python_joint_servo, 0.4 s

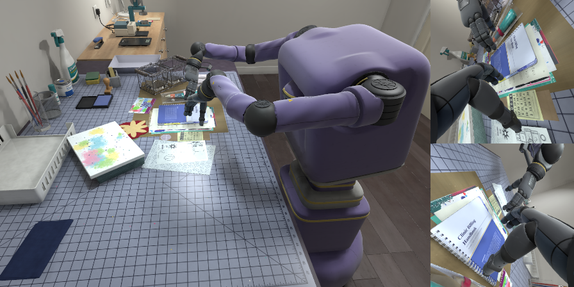R joints 63 48 -42 89 97 -65 -76, 612 -252 82, 42 14 -90, -3 99 14, 83, tips 17 -11 104, 26 92 107, 7 92 107. L joints 97 8 -92 85 56 -61 18, 588 -61 75, 26 22 -94, -49 87 7, 83, tips 17 11 104, 26 -92 107, 7 -92 107. Torso joints 212. Camera 600 853 646, -8 -79 -61, -100 9 2
right.servo_j([1.096, 0.842, -0.725, 1.551, 1.689, -1.138, -1.320])
right.gripper.move(0.083)
right.move_thumb(0.017, -0.011, 0.104)
right.move_index(0.026, 0.092, 0.107)
right.move_middle(0.007, 0.092, 0.107)
left.servo_j([1.698, 0.136, -1.600, 1.489, 0.986, -1.067, 0.317])
left.gripper.move(0.083)
left.move_thumb(0.017, 0.011, 0.104)
left.move_index(0.026, -0.092, 0.107)
left.move_middle(0.007, -0.092, 0.107)
torso.move(0.212)

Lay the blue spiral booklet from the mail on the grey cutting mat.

right.servo_j([1.089, 0.818, -0.727, 1.503, 1.685, -1.134, -1.360])
left.servo_j([1.684, 0.121, -1.603, 1.437, 0.991, -1.040, 0.281])
